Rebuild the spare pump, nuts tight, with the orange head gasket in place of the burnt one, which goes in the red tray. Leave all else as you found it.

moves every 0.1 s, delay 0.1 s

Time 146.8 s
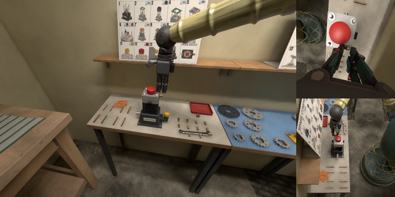C534 R519573378500600500541500591019e602477299

R501500504500480500500
R502500508501459500500e520522518
R500500509501450500500e523528523
R499500509500448500500e520529523
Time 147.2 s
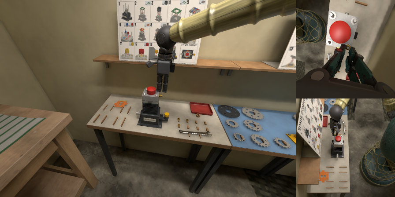C534 R519573380500600500505500600012e608484304

R497500509500449500500e515527522
R495500508501449500500e513526521
R494500507501449500500e510525520
R493500506501448500500e508524519
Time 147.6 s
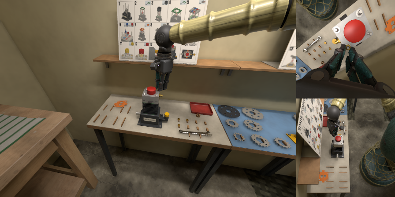C534 R518573384500600500435501576012e613495314

R491500504501448501500e506523518
R491500503501452501500e505520516
R494500501500470501500e503513510
R499500500500493500510e502504502
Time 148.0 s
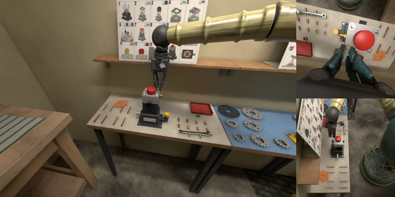C534 R515573385500600500401500514012e615503320

R504500499500519500507
R507500497500540501500e499485486
R507499495500549501500e498481483
R507499494500551500500e495478482
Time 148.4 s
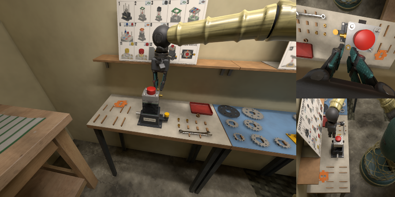C534 R517573385500600500413500549019e614497315

R506499493500551500500e492476481
R504499492500551500500e490476481
R502500491499551500500e487475480
R501500491499550500500e483474479
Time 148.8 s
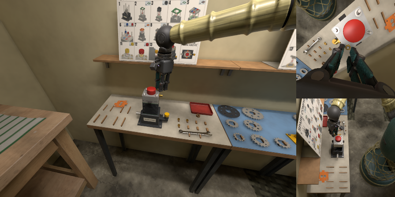C534 R519573382500600500471500596019e610487307

R499499491500551500500e480473478
R498499491500547500500e479475479
R498500494500529500500e486485487
R499500499500507500481
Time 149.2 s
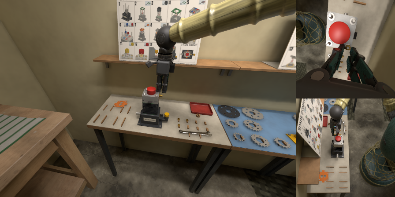C534 R519573378500600500541500591019e602477299

R501500504500480500500
R502500508500459500500e520522518
R501499509500450500500e523528523
R499499509500449500500e520528523
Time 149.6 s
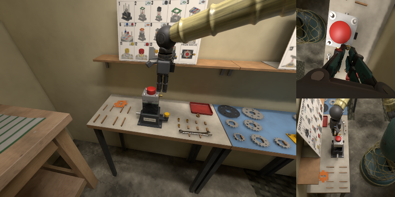C534 R519573380500600500505500600013e608485305

R497499509501449500500e515526521
R496499508501449500500e512525520
R494499507501449500500e510524519
R493499506501449501500e508523518
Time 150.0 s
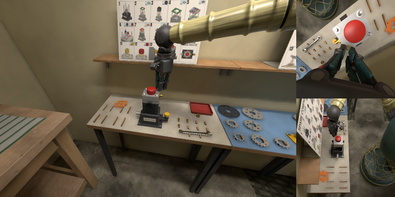C534 R518573383501600499434501575012e613496314

R492499505501449501500e506522517
R492499503501453501500e505520515
R495500502501471501500e503513509
Re502505503
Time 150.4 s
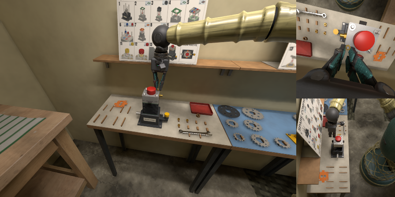C534 R515573385500600500401500514012e615503320

R500500501500499500500
hold
hold
hold
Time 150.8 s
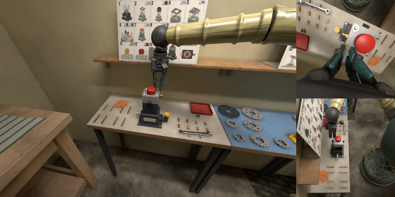C534 R514573385500600500400500510012e615503320

R501500500500504500510
R504500499500522500506e500491492
R507500498500541500500e498484486
R507499495500550500500e497479483
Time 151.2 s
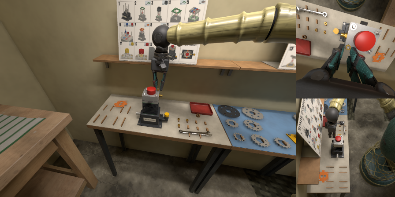C534 R516573385500600500408500540019e615500317

R507499494500551500500e495477481
R506500493500551500500e493476480
R504500492500551500500e490477480
R502499491499550500500e487475480
